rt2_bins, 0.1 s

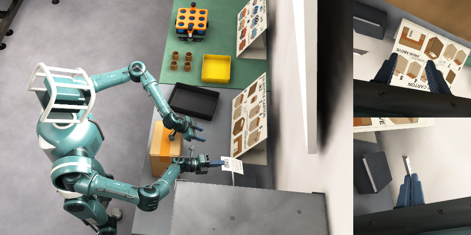R 688 -141 1060, 98 0 -18, 18 1 98, 0. L 623 22 1076, 71 0 -71, 0 100 0, 52. Base. Camera 375 -1026 2703, 7 58 -81, 99 -15 -2

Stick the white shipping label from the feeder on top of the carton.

0 126 129 131 128 128 128 255 128 128 128 128 128 128 135 128 128 128
